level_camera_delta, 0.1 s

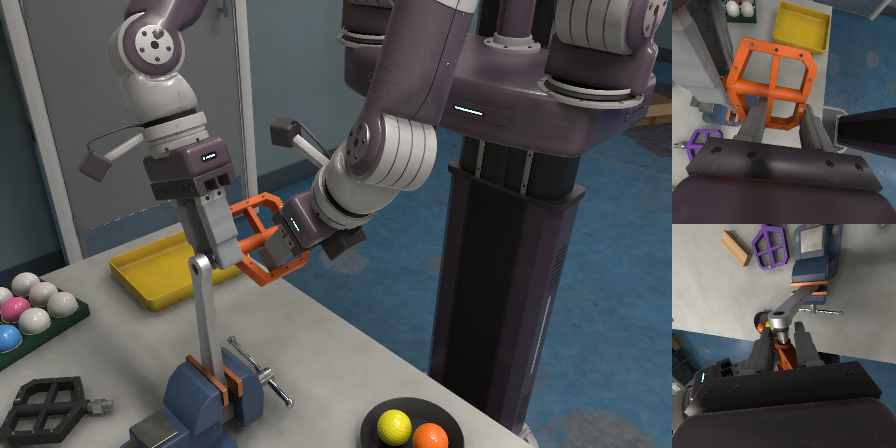R -125 357 541, 29 92 -26, -68 39 63, 30. L -50 373 579, -45 76 46, 72 0 70, 45. Base. Camera 614, 1 51 86, 100 -1 0

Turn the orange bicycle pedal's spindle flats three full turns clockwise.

R500499498514500515470 L500500499500499500490 B500500500
